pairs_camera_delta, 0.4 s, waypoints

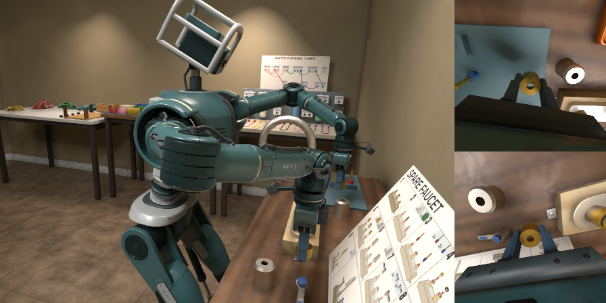R 174 226 711, -3 97 25, 32 -23 92, 36. L 401 117 1104, -2 97 25, -47 21 -86, 36. Base. Camera 458, 3 -97 -26

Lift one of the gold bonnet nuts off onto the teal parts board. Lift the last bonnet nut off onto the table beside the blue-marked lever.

R: position x=-1 y=+45 z=+11 rotation rx=-0.3 ry=+7.8 rz=+1.9 grip=-36 | L: position x=+0 y=+47 z=+15 rotation rx=+0.0 ry=+6.7 rz=+1.9 grip=-10
